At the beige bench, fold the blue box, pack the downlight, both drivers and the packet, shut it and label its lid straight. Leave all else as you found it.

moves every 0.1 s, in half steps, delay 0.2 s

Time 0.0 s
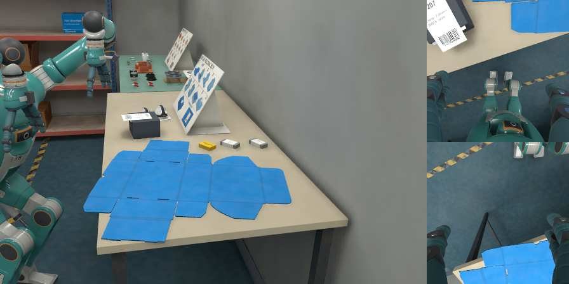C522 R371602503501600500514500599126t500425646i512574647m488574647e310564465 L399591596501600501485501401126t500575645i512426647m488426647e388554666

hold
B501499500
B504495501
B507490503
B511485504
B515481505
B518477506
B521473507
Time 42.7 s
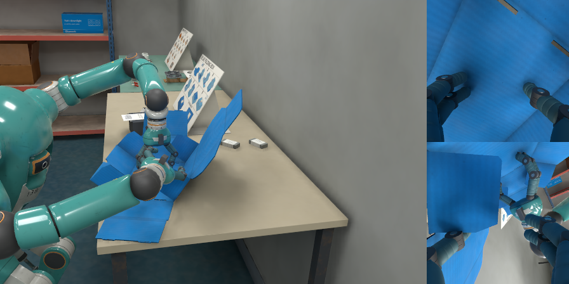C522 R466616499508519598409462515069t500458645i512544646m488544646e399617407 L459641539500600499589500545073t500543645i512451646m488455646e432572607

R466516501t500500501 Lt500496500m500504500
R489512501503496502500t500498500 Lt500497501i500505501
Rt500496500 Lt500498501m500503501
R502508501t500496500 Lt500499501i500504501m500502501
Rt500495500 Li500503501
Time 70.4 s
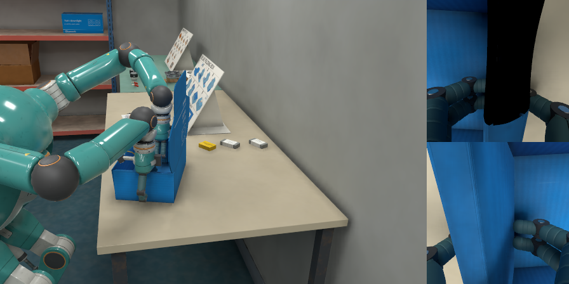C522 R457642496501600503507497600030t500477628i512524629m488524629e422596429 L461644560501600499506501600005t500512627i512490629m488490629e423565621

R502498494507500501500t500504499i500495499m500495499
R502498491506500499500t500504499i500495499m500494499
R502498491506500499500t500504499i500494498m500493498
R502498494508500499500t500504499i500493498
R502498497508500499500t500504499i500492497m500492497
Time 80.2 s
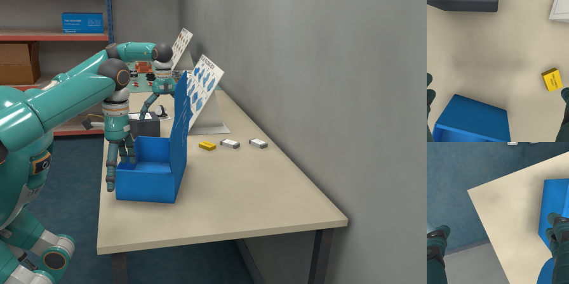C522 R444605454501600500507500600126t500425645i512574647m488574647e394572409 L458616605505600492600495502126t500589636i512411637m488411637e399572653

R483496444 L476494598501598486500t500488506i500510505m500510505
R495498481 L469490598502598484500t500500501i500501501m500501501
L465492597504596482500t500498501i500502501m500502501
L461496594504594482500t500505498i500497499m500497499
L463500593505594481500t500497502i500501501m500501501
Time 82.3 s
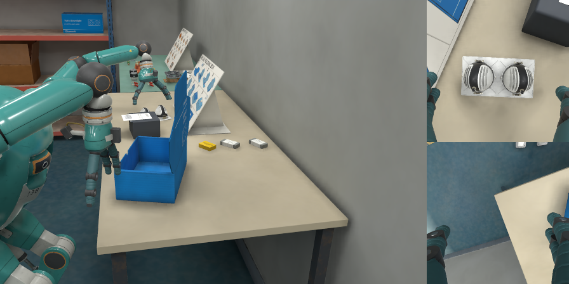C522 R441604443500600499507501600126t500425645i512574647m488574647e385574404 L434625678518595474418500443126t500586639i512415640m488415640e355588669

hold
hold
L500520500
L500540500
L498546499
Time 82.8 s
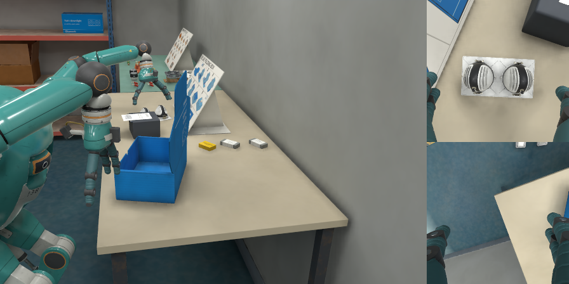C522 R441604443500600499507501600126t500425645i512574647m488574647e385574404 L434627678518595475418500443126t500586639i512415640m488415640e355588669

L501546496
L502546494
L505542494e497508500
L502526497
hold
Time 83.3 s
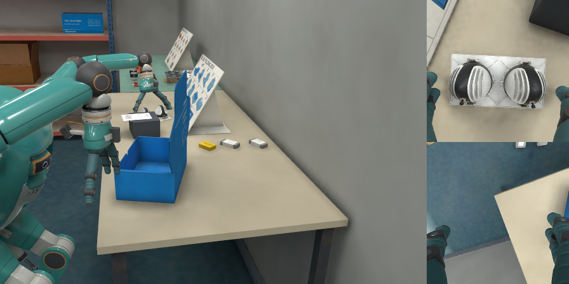C522 R441604443500600499507501600126t500425645i512574647m488574647e385574404 L435640677518595474418500443126t500586639i512415640m488415640e353589670

hold
L500500500t500497502i500506503m500506503
Lt500496503i500507504m500507504
hold
Lt500496503i500504503m500504503
Lt500496503i500504503m500504503
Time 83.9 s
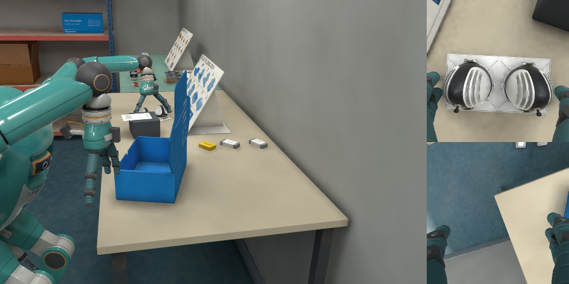C522 R441604443500600499507501600126t500425645i512574647m488574647e385574404 L434640677518595474418500443126t500583641i512420643m488420643e353590670

Lt500496503i500505503m500505503
Lt500495503i500507502m500507502
Lt500495502i500507501m500507501
Lt500499499i500503500m500502500
Lt500489504i500507503m500508503
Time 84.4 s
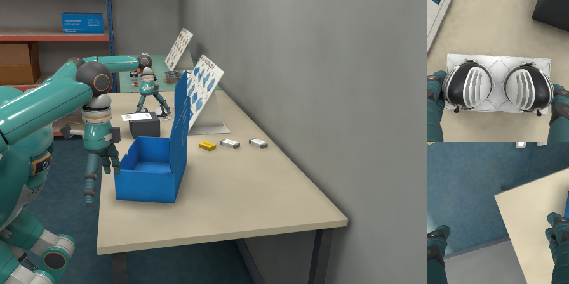C522 R441604443500600499507501600126t500425645i512574647m488574647e385574404 L435640677518595474418500443126t500579644i512427646m488426646e353590670

Lt500477507i500515505m500516506
Lt500468508i500523507m500524507
Lm500524506
Lt500468507i500526505m500526505
hold
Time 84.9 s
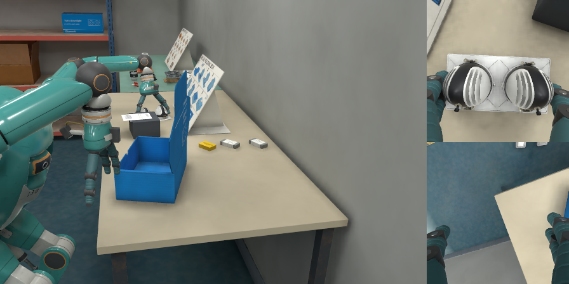C522 R441604443500600499507501600126t500425645i512574647m488574647e385574404 L435640677518595475418501443126t500576645i512428647m488427647e353590670

hold
L500490500
L500472500
L501440498
L502416494
L505410481500498500500
L507418465502496501500e518494499
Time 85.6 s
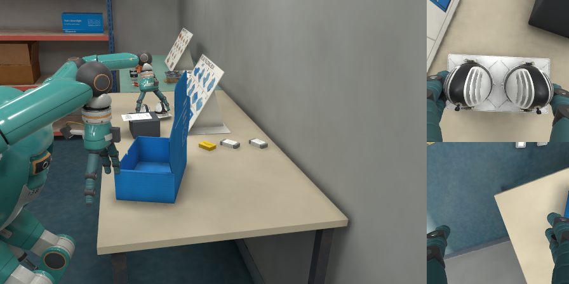C522 R441604444500600499507501600126t500425645i512574647m488574647e385574404 L435631677518595475418500443126t500574646i512431648m488430647e355588669

L512440443502494501500e516496500
L518460422500490500500e513496500
L516478411499488502500e513496500
L516486408499490502500
L517490407500490500500
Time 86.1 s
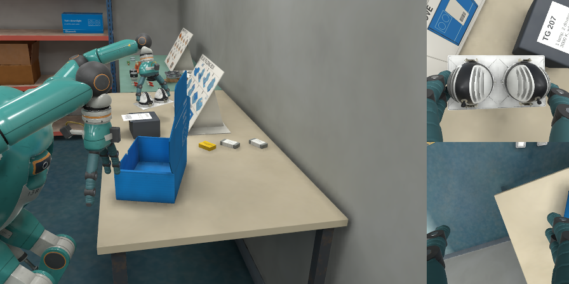C522 R441604444500600499507501600126t500425645i512574647m488574647e385574404 L438614662519595477422500438126t500573646i512431648m488430647e358587669

L516492408500488500500
L513494409499486502500
L512496407499488502500m500524504
L512496407499488502500
L510494406499486502500
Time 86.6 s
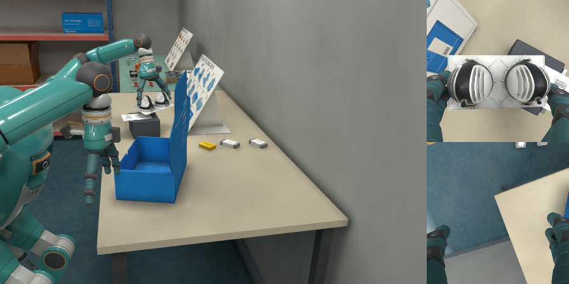C522 R441604444500600499507501600126t500425645i512574647m488574647e385574404 L442612635521596480430500428126t500574646i512431648m488430647e364583668

L507494407499486502500
L507494407499486502500
L506494405499484502500
L505494407499484502500
L502494407497484500500e555472472
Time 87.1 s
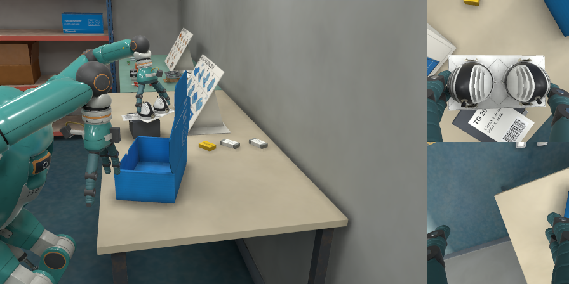C522 R441604444500600499507501600126t500425645i512574647m488574647e385574404 L445611612522596483439500420126t500574646i512431648m488430647e378578665

L499492408497482500500
L499490408497482500500
L500492409499482502500
L498494409499482502500
L497492406497482500500
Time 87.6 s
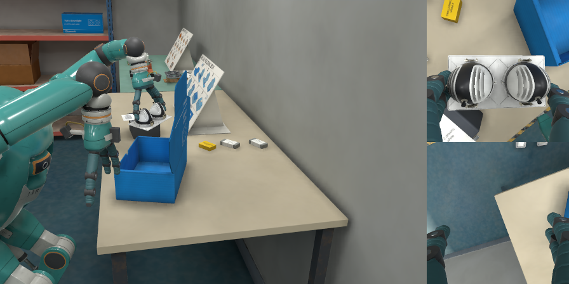C522 R441604443500600499507501600126t500425645i512574647m488574647e385574404 L445610586524596485453498412126t500574646i512431648m488430647e395570655

L499492408497482500500
L499494408497480500500
L500496409497480500500
L503496408497480500500
L509500408500480500500
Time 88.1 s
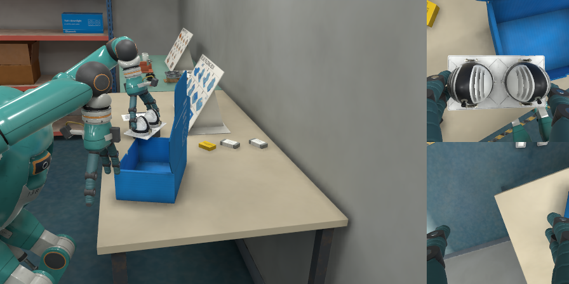C522 R441604443500600499507501600126t500425645i512574647m488574647e385574404 L445608561526596489470497405126t500574646i512431648m488430647e411562636

L518506410500480500500
L535516420500482497500
L548528436501484496500
L559544460504488495500
L562558480504492495500
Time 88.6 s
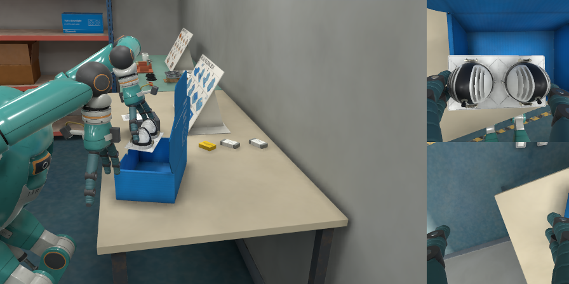C522 R441604443500600499507501600126t500425645i512574647m488574647e385574404 L451610538528596494488497401126t500574646i512431648m488430647e423559613

L543574493502496497500e522530482
L521580499e518530494
R500500500 L506568502e513526500
L500554503
L499544502
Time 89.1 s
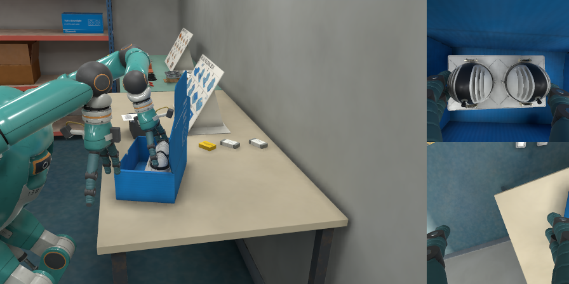C522 R441604444500600499507501600126t500425645i512574647m488574647e385574404 L463629533531595498493500400126t500574646i512431648m488430647e429567607

L498540499
L498530499t500471506i500523504m500525505
L498522503t500478505i500517503m500518504
L499520504t500492503i500505502m500506502
Lt500499501i500498500m500498500
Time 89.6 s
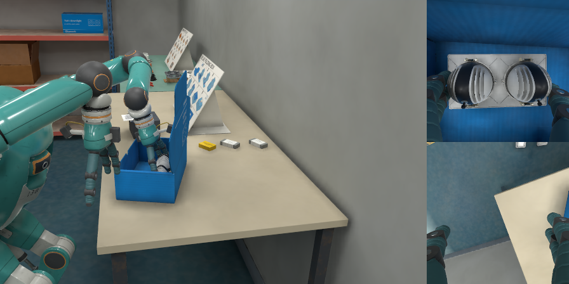C522 R441604444501600499507501600126t500425645i512574647m488574647e385574404 L463637533532595495493498400126t500575645i512431648m488431647e431570608

L499518502t500501500i500497500m500497500
Lt500501499i500497499m500496499
L500508503t500501499i500497499m500497499
Lt500505496i500492495m500491495
Lt500506496i500490495
